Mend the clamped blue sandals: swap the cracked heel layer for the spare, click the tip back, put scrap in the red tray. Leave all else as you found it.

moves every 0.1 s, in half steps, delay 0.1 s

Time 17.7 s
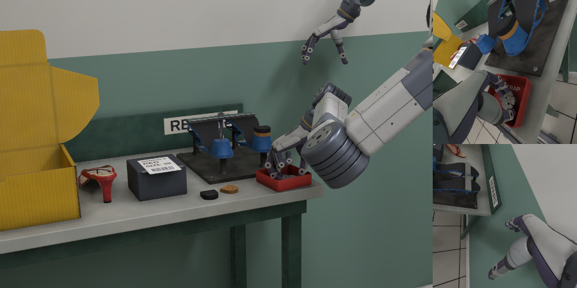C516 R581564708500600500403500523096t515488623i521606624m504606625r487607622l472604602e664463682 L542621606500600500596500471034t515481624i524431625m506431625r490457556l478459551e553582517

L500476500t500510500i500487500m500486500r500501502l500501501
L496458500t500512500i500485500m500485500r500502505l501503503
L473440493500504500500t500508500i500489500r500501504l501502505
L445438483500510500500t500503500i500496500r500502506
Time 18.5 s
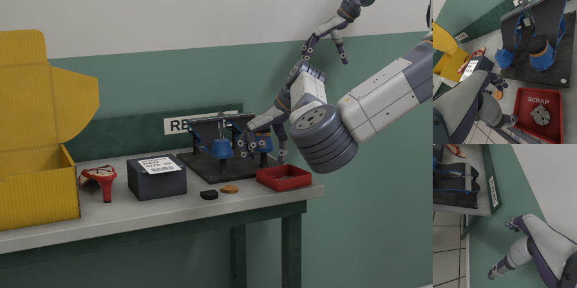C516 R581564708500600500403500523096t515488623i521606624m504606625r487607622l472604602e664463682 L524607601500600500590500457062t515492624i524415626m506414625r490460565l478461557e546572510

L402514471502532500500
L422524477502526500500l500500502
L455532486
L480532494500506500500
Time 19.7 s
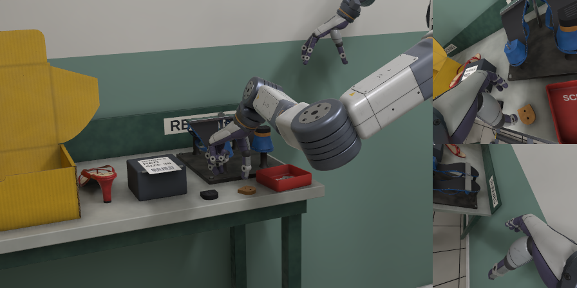C516 R581564708500600500403500523096t515488623i521606624m504606625r487607622l472604602e664463682 L507613595500600500579500439062t515492624i524415626m506414625r490460566l478461559e545567499

L547494488500506500500
L539504490
L525510494500502500500
L512508497
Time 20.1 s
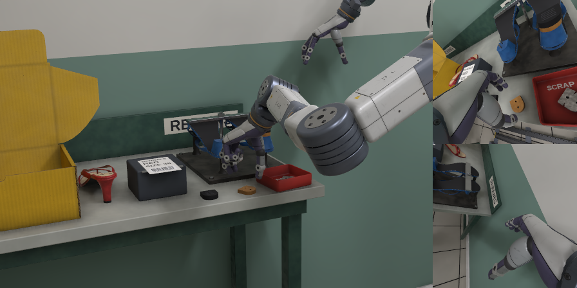C516 R581564708500600500403500523096t515488623i521606624m504606625r487607622l472604602e664463682 L515612593500600500577500437062t515492624i524415626m506414625r490460566l478461559e547568495

hold
hold
hold
L500516502t500494500i500504500m500505500e500500500
L500532502
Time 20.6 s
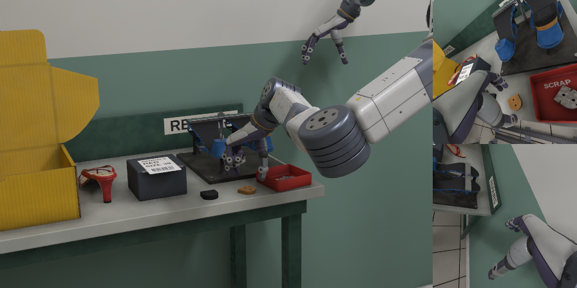C516 R581564708500600500403500523096t515488623i521606624m504606625r487607622l472604602e664463682 L516613593500600500577500436062t515492624i524415626m506414625r490460566l478461559e548569495

L500540502i500504500m500505500
L498536500t500496500i500505500m500505500
L500526500t500496500i500505500m500505500
L500520500t500496500i500505500m500505500
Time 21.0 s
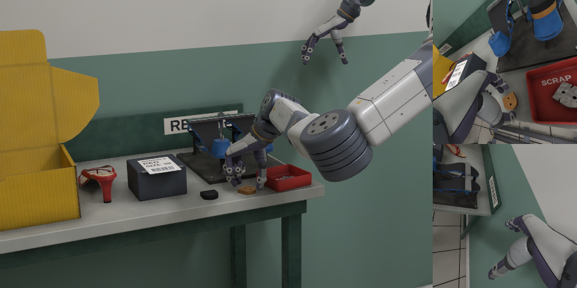C516 R581564708500600500403500523096t515488623i521606624m504606625r487607622l472604602e664463682 L516620593500600500577500436049t515485624i524421626m506421625r490460566l478461559e549571495

Lt500496500i500506500m500505500
L500504500t500496500i500506500m500505500
Lt500496500i500506500m500505500
Lt500496500i500506500m500505500
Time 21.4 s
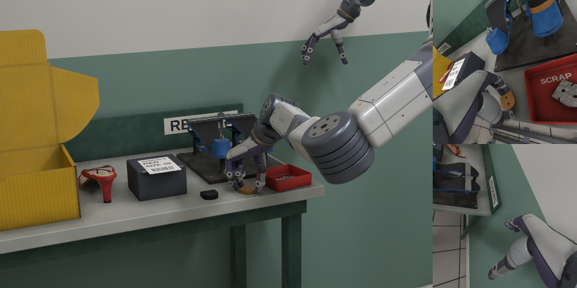C516 R581564708500600500403500523096t515488623i521606624m504606625r487607622l472604602e664463682 L516622593500600500577500436038t515481624i524428626m506428625r490460566l478461559e550572495

Lt500496500i500506500m500505500
L500502500t499500500i500502500m500501500
Lt500495499i499503499m500502499r500500499l501500499
Lt501490498i499504498m500503498r500500497l501500497
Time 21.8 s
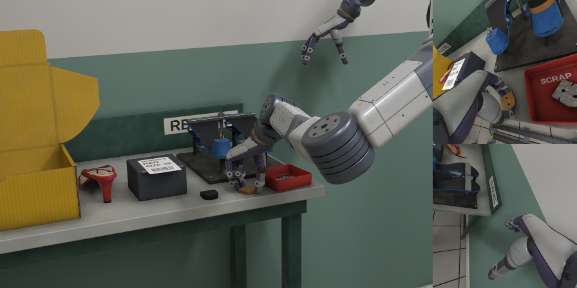C516 R581564708500600500403500523096t515488623i521606624m504606625r487607622l472604602e664463682 L516622593500600500577500436035t515481625i524431626m506431626r490460566l478461559e550572495

hold
L500492500t501490499i500505499m500505499r500500497l501500497
L500472500t501491499r500500497l501499497
L498446504500504500500r500500497
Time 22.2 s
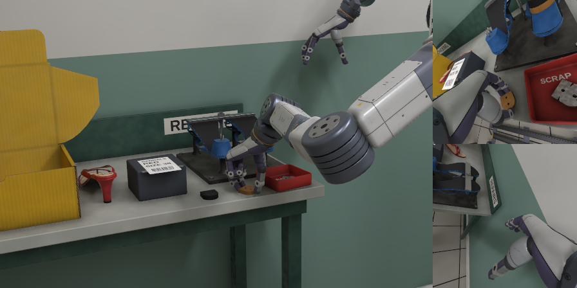C516 R581564708500600500403500523096t515488623i521606624m504606625r487607622l472604602e664463682 L516621593500600500577500436033t515479624i524431625m506431625r490460563l479461556e550572495

L495422508500508500500r500500497l500500498
L490408519500516500500i499505499r500500497l500500498e469452509
L485402531500524500500e464444521
L479408548500530500500r500499497l500499498
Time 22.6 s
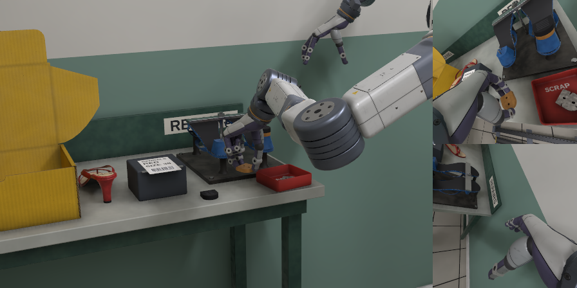C516 R581564708500600500403500523096t515488623i521606624m504606625r487607622l472604602e664463682 L514606595500600500572500431033t515479625i524431625m507431626r490460559l479460553e546566496

L472416562500532500500
L467432573500534500500
L462444583500534500500r499499499l500499499
L462464583500532500500
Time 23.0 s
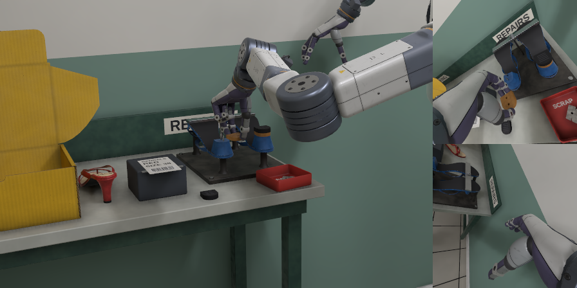C516 R581564708500600500403500523096t515488623i521606624m504606625r487607622l472604602e663463682 L509591608500600500555500416033t515479625i524431625m507431626r490459557l479460551e539556505

L462480581502530500500
L470502565502524500500r500498499l500499500
L478520546502516500500
L487530527500508500500
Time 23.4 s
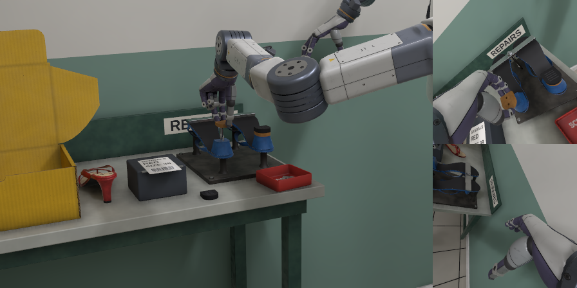C516 R581564708500600500403500523096t515488623i521606624m504606625r487607622l472604602e663463682 L502588623500600500538500408033t515479625i524431625m507431626r490457556l478458551e536552521

L493530511
L500522502
hold
hold
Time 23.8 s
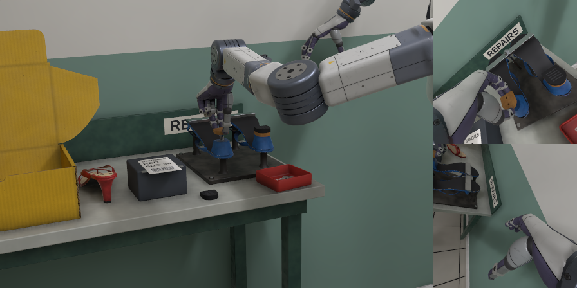C516 R581564708500600500403500523096t515488623i521606624m504606625r487607622l472604602e664463682 L501593625501600500536500407033t515479625i524431625m507431626r490457556l478458551e537554526

hold
L498502500500498502500
L498504500500496500500
L498510498500496500500
L500512498
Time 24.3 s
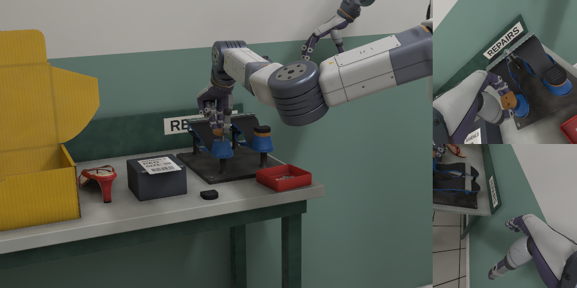C516 R581564708500600500403500523096t515488623i521606624m504606625r487607622l472604602e664463682 L501593625500600500537500407033t515479625i524431625m507431626r490457556l478458551e537554525

L500510500
hold
hold
hold
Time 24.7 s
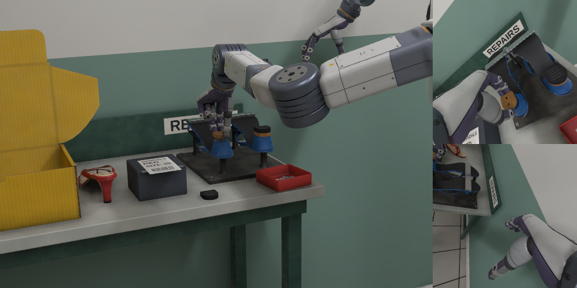C516 R581564708500600500403500523096t515488623i521606624m504606625r487607622l472604602e664463682 L501595625500600500538500408033t515479625i524432625m507431626r490457556l478458551e537555525

L500506500
L500512500
L500516500
L500514500
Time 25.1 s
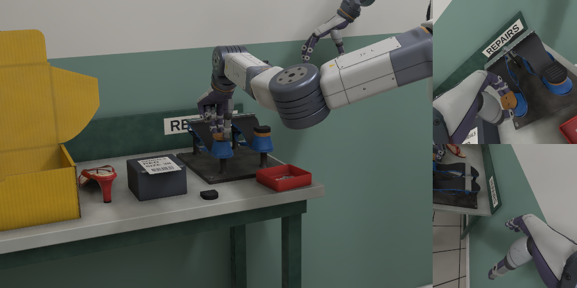C516 R581564708500600500403500523096t515488623i521606624m504606625r487607622l472604602e664463682 L501596625500600500538500408033t515479625i524432625m507431626r490457556l478458551e537555525

hold
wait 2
Lt500495499i500502500m500502499
L500498500t500501500i500501500m500501500
Lt500502500i500498500m500498500
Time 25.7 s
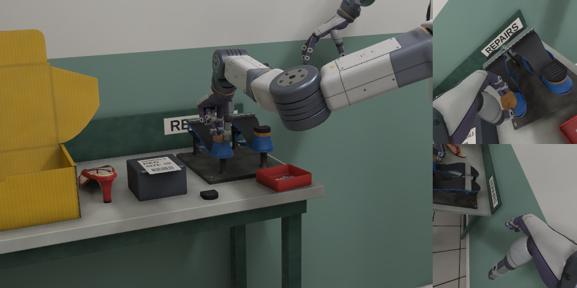C516 R581564708500600500403500523096t515488623i521606624m504606625r487607622l472604602e664463682 L501598625500600500538500408034t515480625i524431626m507431625r490457556l478458551e538556525

L498494500t500504500i500496500m500496500
L498478500t500509500i500487500m500487500r500501502l500501501
L498458496t500512500i500485500m500485500r500504504l501503503e490474495
L496444476t500508500r500501505l500501504
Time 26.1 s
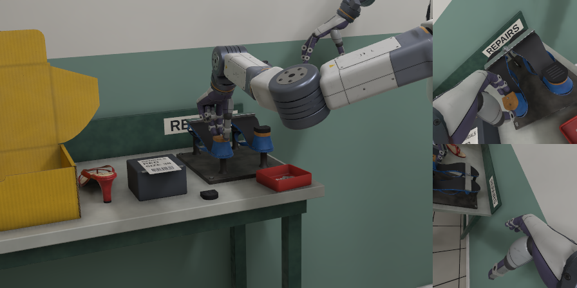C516 R581564708500600500403500523096t515488623i521606624m504606625r487607622l472604602e664463682 L501595625500600500538500408049t515487625i524423626m507422626r490457557l478459551e538555525

L489446451r500501503l501502504
L483476424500502500500r500499504l501501505
L479516406l501501504
L477548399500504498500t500499500r500499503
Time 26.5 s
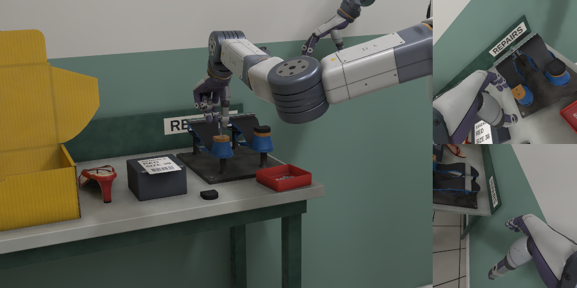C516 R581564708500600500403500523096t515488623i521606624m504606625r487607622l472604602e664463682 L498587614499600500538500407063t515492625i524415626m507414626r490459562l479461557e536551518

L479560404r500500502l500500502
L480568412500504500500
L482574418r500501501e524524438
L486570434500502500500r500501501
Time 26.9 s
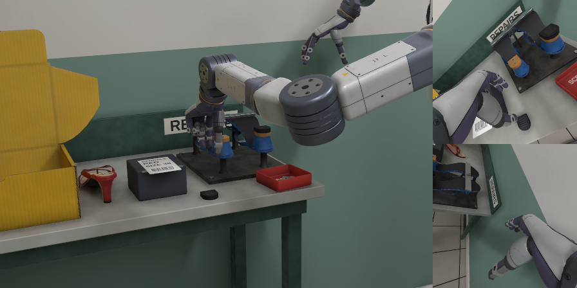C516 R581564708500600500403500523096t515488623i521606624m504606625r487607622l472604602e664463682 L494599595500600500535500407062t515492625i524415626m507414626r490459565l479461559e540557502

L489566451
L494554473
L497540490
L498520498
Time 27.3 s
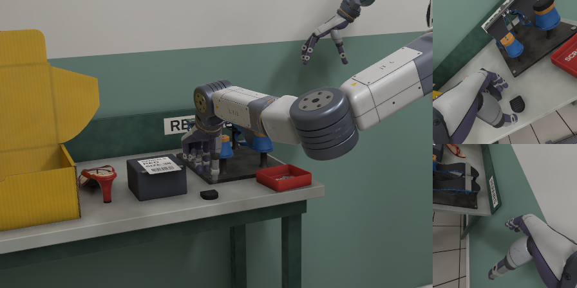C516 R581564708500600500403500523096t515488623i521606624m504606625r487607622l472604602e663463682 L492611587500600500535500406062t515492625i524415626m507414626r490460566l479461560e544561495

L500508500
hold
hold
L502516500500502500500t500496500i500504500m500505500
L504532498
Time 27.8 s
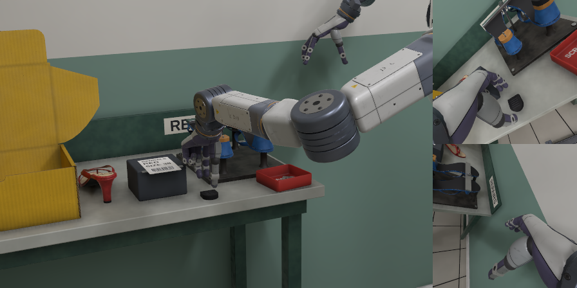C516 R581564708500600500403500523096t515488623i521606624m504606625r487607622l472604602e663463682 L492613587500600500535500406062t515492625i524415626m507414626r490460566l479461560e544562495

L504540498t500496500i500504500m500505500
L502534498500502500500t500496500i500505500m500505500
L502526500t500496500i500505500m500505500
L500520500t500496500i500505500m500506500
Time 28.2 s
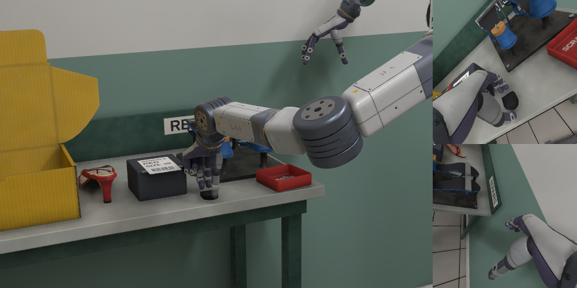C516 R581564708500600500403500523096t515488623i521606624m504606625r487607622l472604602e663463682 L493620586500600500534500406050t515486625i524421626m507421626r490460566l479461560e545565496

Lt500496500i500506500m500506500
L500504500t500496500i500506500m500506500
Lt500496500i500506500m500506500
Lt500495500i500506500m500506500
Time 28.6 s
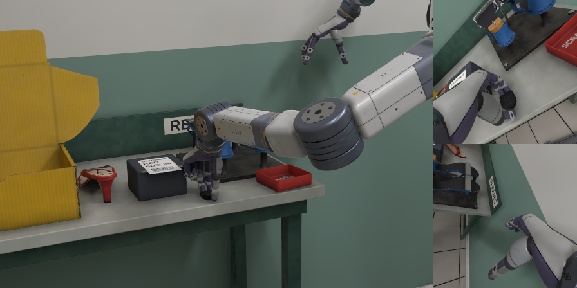C516 R581564708500600500403500523096t515488623i521606624m504606625r487607622l472604602e663463682 L493622586500600500533500406038t516482625i524428626m507429626r490460566l479461560e546566496

Lt499495500i500506500m500506500
Lt500498499i500502499m500502499
L500502500t500493498i499503499m500503498r500500499l500500499
Lt501488498i499504499m499504498r500500497l501500497
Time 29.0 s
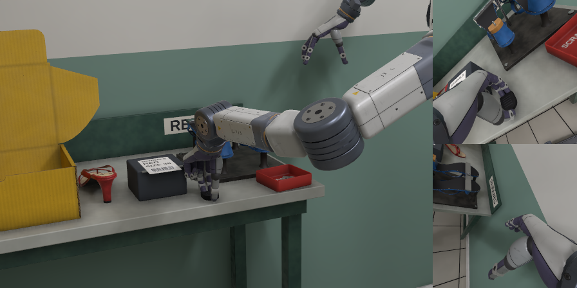C516 R581564708500600500403500523096t515488623i521606624m504606625r487607622l472604602e663463682 L493622586500600500533500406035t515482625i524431626m507432626r490460566l479461560e546566496

Lt501486498i499505499m499505498
L500490500i499506499m500506498r500500497l501499497
L500472502r500500497l501499497
L499446506
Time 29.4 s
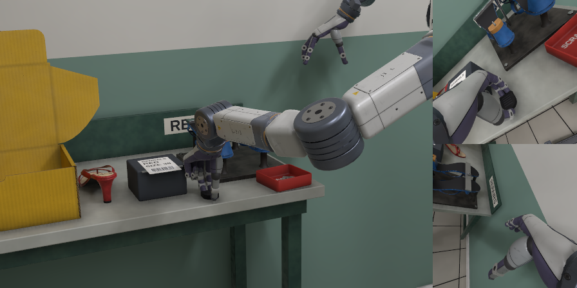C516 R581564708500600500403500523096t515488623i521606624m504606625r487607622l472604602e663463682 L493621586500600500533500406033t515479624i524431626m506432625r490460562l479461556e546566496

L503424514r500500497l500500498
L507410531500498500500e477460510
L509408549r500499497l500500498
L514416568
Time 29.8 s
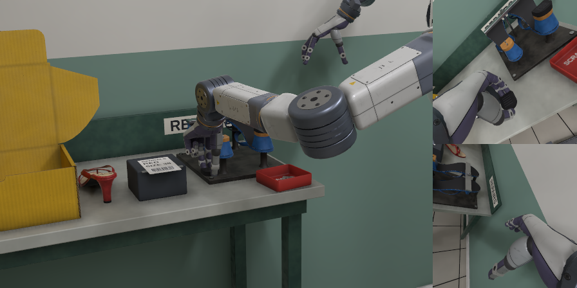C516 R581564708500600500403500523096t515488623i521606624m504606625r487607622l472604602e663463682 L494606590500600500534500406033t515480624i523431626m507432625r490460559l479460554e543561496

L517428578
L520438588500498500500r499499498l500499499
L519448592
L519460592500498500500
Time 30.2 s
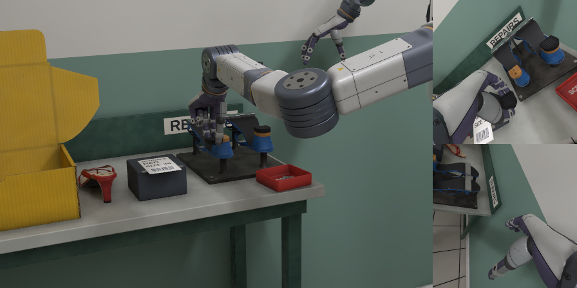C516 R581564708500600500403500523096t515488623i521606624m504606625r487607622l472604602e663463682 L497592606500600500535500406033t515480624i523431626m507432625r490458557l479460552e538555507

L518474586r500499499l500499499
L515494572500498500500
L511512555e500496546
L507524533
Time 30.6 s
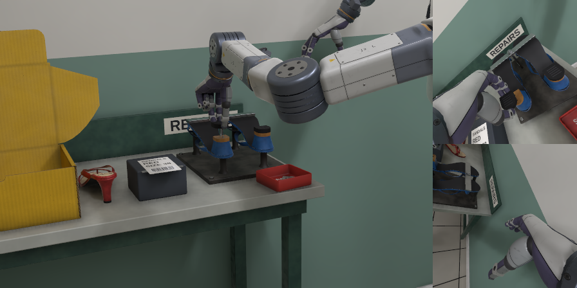C516 R581564708500600500403500523096t515488623i521606624m504606625r487607622l472604602e663463682 L500588622500600500536500407033t515479624i523431626m507432625r490457556l478459551e536552522

L503526514
L502520502
hold
hold
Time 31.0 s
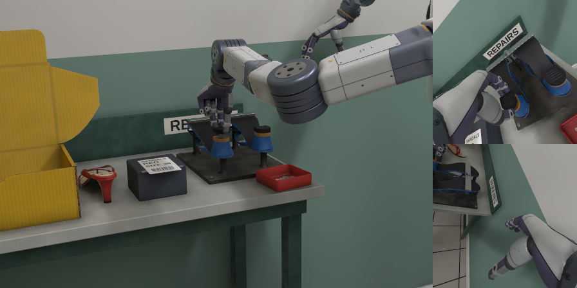C516 R581564708500600500403500523096t515488623i521606624m504606625r487607622l472604602e664463682 L501593625500600500536500407033t515480624i523431626m507432625r490457556l478458551e537553525

hold
L498504500500502500500
L496508500
L498512498500502500500
L500514498500502500500
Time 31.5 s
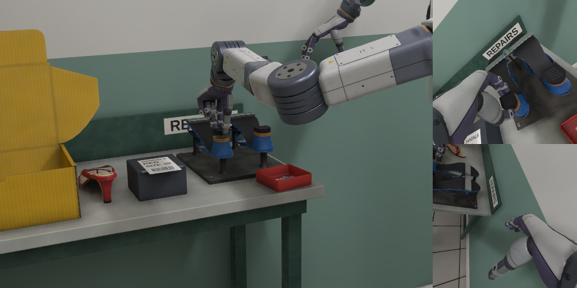C516 R581564708500600500403500523096t515488623i521606624m504606625r487607622l472604602e664463682 L501593625500600500535500406033t515480624i523431626m507432625r490457556l478458551e537553525

hold
L500504500
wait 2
L500504500t501494499i500503499m500503499
Lt500499500i500500501m500501500
Lt500502500i500498500m500498500
L500500500t500504500i500496500m500496500
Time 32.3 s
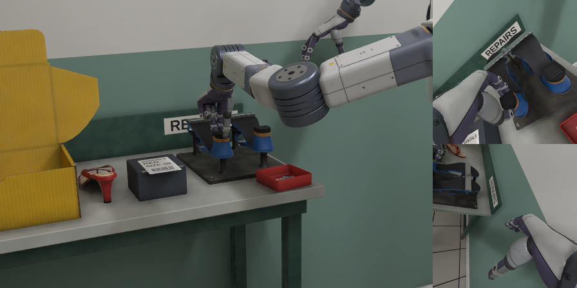C516 R581564708500600500403500523096t515488623i521606624m504606625r487607622l472604602e664463682 L501595625500600500534500406035t515481625i524430626m507431625r490457556l478458551e537554525

L500488500500498500500t500506500i500491499m500491500r500501502l500501501
L500476500500496500500r500502506l501503503
L500478500500496500500t500501500i500496500r500501505l501502505
Lt500498500r500501503
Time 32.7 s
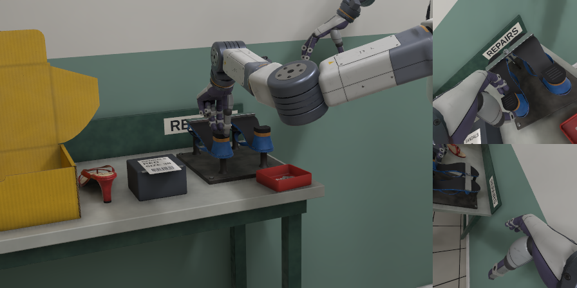C516 R581564708500600500403500523096t515488623i521606624m504606625r487607622l472604602e664463682 L501593625500600500536500407049t515487625i524422625m507423625r490459559l478461553e537554525

L500498500r500500502l500500502
Lr500500502l500500502
Lr500500502
L500498500t500488500i500513500m499512500r500501504l501500504
L500496500
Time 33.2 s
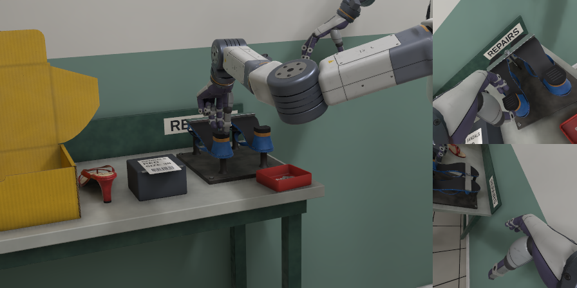C516 R581564708500600500403500523096t515488623i521606624m504606625r487607622l472604602e664463682 L501592625500600500536500407047t515484625i524422626m507422625r490459563l478461557e537553525

L500494500t500488500i500514500m500513500r500500502
Lt500496500m500506500
L500500500t500496500m500505500
L500504500t500496500
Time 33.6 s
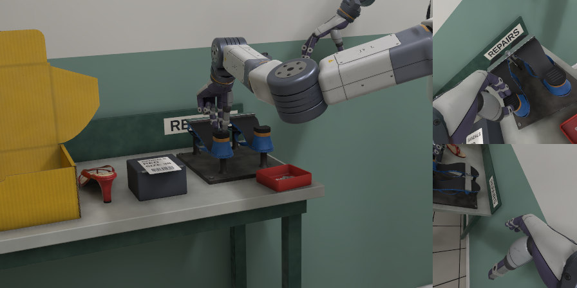C516 R581564708500600500403500523096t515488623i521606624m504606625r487607622l472604602e664463682 L501591625500600500536500407020t515472625i524438626m506436626r490460566l479461560e536553525

L500508500t500494498i499504498m500504498l500500499
L500514500t500498499i500501499m500501499
L500520500t500499500
L500526500m500499501
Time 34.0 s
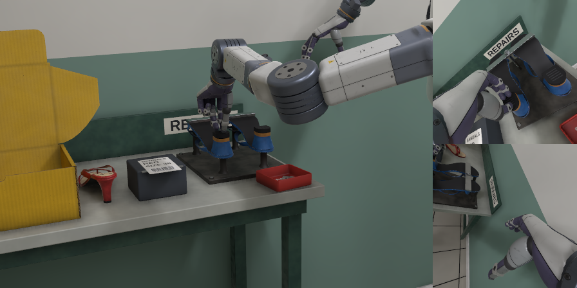C516 R581564708500600500403500523096t515488623i521606624m504606625r487607622l472604602e664463682 L501593625500600500536500407011t515466624i523441625m506440624r490460566l479461559e537553525

L500536498t500495499i500502500m500502500
L500546498t501484495i499507498m500508497r500500497l500499498
L498550498t502478492i498510497m499511496l501500497
L498550500t502481493i499507497m500507497r500500497l501500497
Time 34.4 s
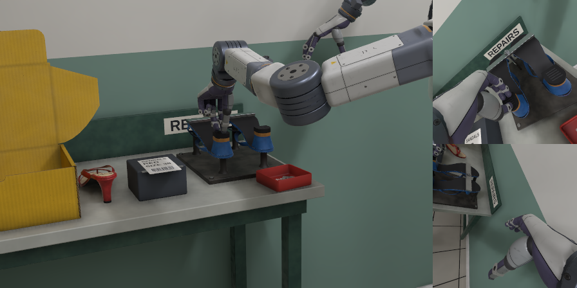C516 R582563707500600500403500523096t515488623i521606624m504606625r487607622l472604602e664463682 L501593625499600501536501407008t515466623i523443624m506442624r490460565l479461559e537554525

Lt500505502i501492502m500493503r500500502l500500502
L495544506t500513505i502489504r500500502l500500502
Lt500515506
L498540500t501522505i502483504m501487503r500500501l500500501
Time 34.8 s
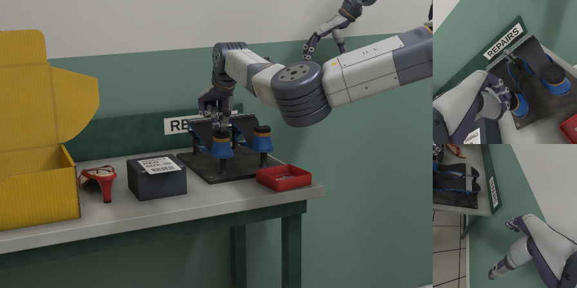C516 R582563707500600500403500523096t515488623i521606624m504606625r487607622l472604602e663463682 L501593625499600501536502407000t515458621i522447623m506444623r490460565l479461558e537555525

L498520498t501536503i502472502m501474502r500500501l500500501
L498498498t502541502i502467501m500473501
L498494496t502540500i500473500m500482500
Lt500516499i499498500m500499500
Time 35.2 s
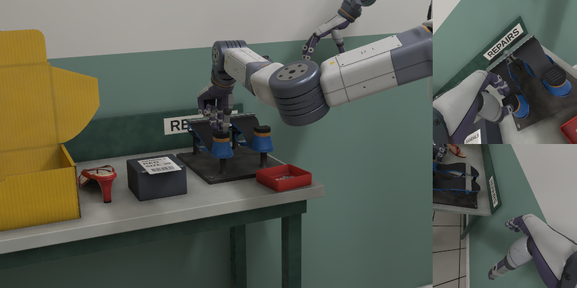C516 R581564708500600500403500523096t515488623i521606624m504606625r487607622l472604602e664463682 L501593625500600500536500407046t516482625i525421626m507420626r490460566l479461559e537554526

L502500496t499492500i499508500m500506500
L502514498t499485500i500509500m500506500
L500524500t499487500i500505500
L498522502
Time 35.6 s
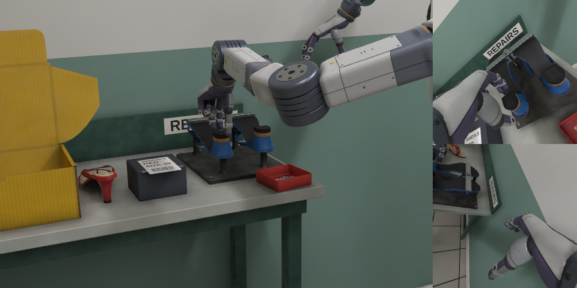C516 R581563708500600500403500523096t515488623i521606624m504606625r487607622l472604602e664463682 L501593624500600500536500407055t515491625i524420625m506421625r490460566l479461559e537554525

L500514500
hold
hold
hold
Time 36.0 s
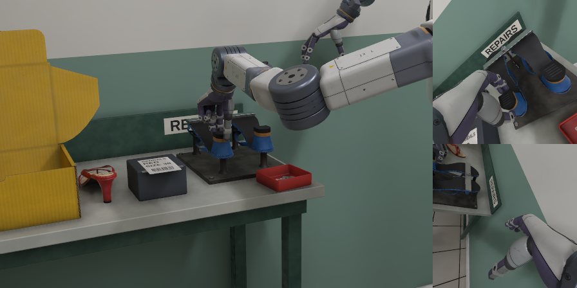C516 R581564708500600500403500523096t515488623i521606624m504606625r487607622l472604602e664463682 L501596624500600500536500407047t515484624i524422625m506422625r490460566l479461559e538556525

hold
Lt500497500i500505500m500505500
hold
Lt500497500i500505500m500505500
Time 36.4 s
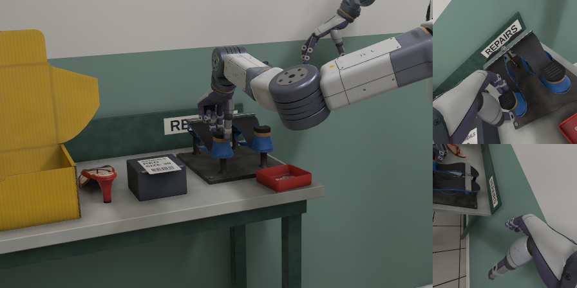C516 R581564708500600500403500523096t515488623i521606624m504606625r487607622l472604602e664463682 L501596624500600500536500407046t515484624i524423625m506423625r490460566l479461559e538556525

Lt500496500i500505500m500505500
Lt500496500i500505500m500505500
Lt500496500i500501500m500505500
Lt500499500i500502500m500501500
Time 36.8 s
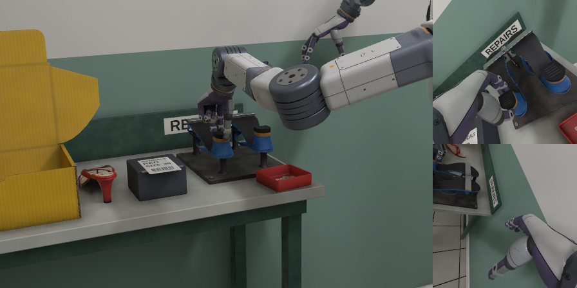C516 R581564708500600500403500523096t515488623i521606624m504606625r487607622l472604602e664463682 L501596624500600500536500407036t515480624i524429626m506429626r490460566l479461559e538556525

Lt501494499i500503499m500502499r500500498l500500498
L500500500r500500497
L500498500t500493499i499505499m500504499l501500497
L500496500t500494499r500500497
Lr500500497l501499498
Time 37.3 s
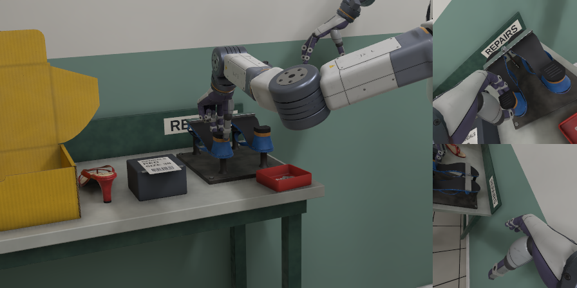C516 R581564708500600500403500523096t515488623i521606624m504606625r487607622l472604602e664463682 L501596624500600500536500407035t515479624i524429625m506429626r490460563l479461557e537556525

Ll500499498
hold
Li500504499r500499498l500499498
Lt500495499i500503499m500503499r500499499l500500499
L500496500t500498500i500501500m500501500l500500501
L500494500t500501500i500499500m500499500r500501501
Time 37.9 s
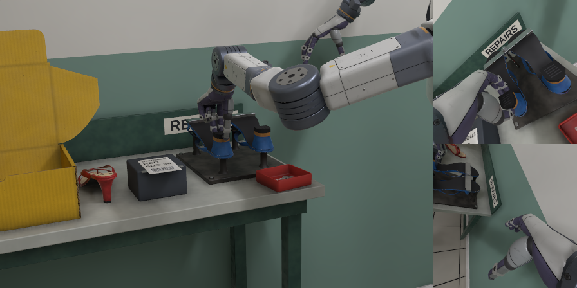C516 R581564708500600500403500523096t515488623i521606624m504606625r487607622l472604602e664463682 L501596624500600500536500407035t515479624i524429625m507430626r490459559l479460554e537556525

Lt500503500i500497500m500497500
L500494500t500505500i500495500m500495500
L500480500t500516500i500483500m500483500r500500502l500500501e494482497
L500462496t500522500i500477500m500476500r500499504l501501503
